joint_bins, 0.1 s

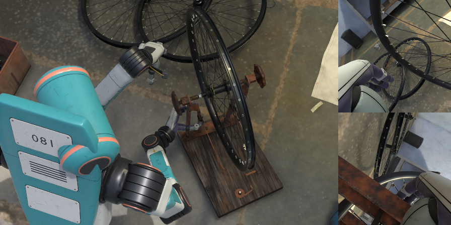R joints 34 9 -44 60 -83 -54 37, 622 -170 241, 54 -80 -25, 83 56 0, 49, tips 15 15 122, 21 80 123, 4 76 123, -12 76 120, -28 80 107. L joints 55 -5 -36 107 -9 -104 33, 623 -43 539, 0 0 -100, -100 0 0, 93, tips 15 10 122, 21 -103 119, 4 -105 123, -13 -106 119, -28 -102 98. Torso joints 32. Camera -192 -471 2120, 38 19 -90, 33 -94 -6

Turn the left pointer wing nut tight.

128 128 128 128 128 128 128 98 128 130 128 128 125 128 128 130 128 128 129 128 128 125 128 128 128 128 128 128 128 128 255 128 128 128 128 128 128 128 128 128 128 128 128 128 128 128 128
